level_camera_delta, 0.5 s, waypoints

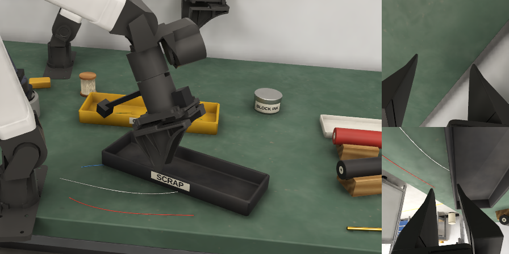R -25 480 744, 38 88 -27, 41 10 91, 33. L 12 427 1327, -2 100 -4, -21 4 98, 75. Camera 1389, 3 48 88, 100 -5 0

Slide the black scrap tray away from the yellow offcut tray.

R509525497500502498497
